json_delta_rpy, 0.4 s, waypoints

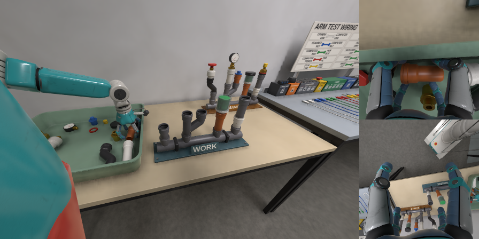R 486 -100 465, 0 0 -100, 0 100 0, 126, tips 0 -73 123, 72 0 123, 0 72 123, -72 0 123. L 314 544 26, 5 6 -100, 9 -99 -6, 70, tips 0 42 123, 41 0 123, 0 -41 123, -42 0 123. Base. Head 43 33. Camera 141 61 397, 61 57 -55, 68 -73 0

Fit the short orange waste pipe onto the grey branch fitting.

{"right": {"position": {"x": -0.1, "y": 0.0, "z": 0.0}, "thumb": {"thumb_x": 0.0, "thumb_y": 0.1, "thumb_z": 0.0}, "index": {"index_x": -0.1, "index_y": 0.0, "index_z": 0.0}, "middle": {"middle_x": 0.0, "middle_y": -0.1, "middle_z": 0.0}, "ring": {"ring_x": 0.1, "ring_y": 0.0, "ring_z": 0.0}}, "left": {"position": {"x": -0.3, "y": -0.1, "z": -0.2}, "rotation": {"roll": 0.0, "pitch": -0.1, "yaw": 0.0}, "grip": 0.49, "thumb": {"thumb_x": 0.0, "thumb_y": -4.5, "thumb_z": 0.0}, "index": {"index_x": -4.5, "index_y": 0.0, "index_z": 0.0}, "middle": {"middle_x": 0.0, "middle_y": 4.5, "middle_z": 0.0}, "ring": {"ring_x": 4.5, "ring_y": 0.0, "ring_z": 0.0}}, "base": {"forward": 0.1, "left": 0.1, "turn_left": 0.0}}
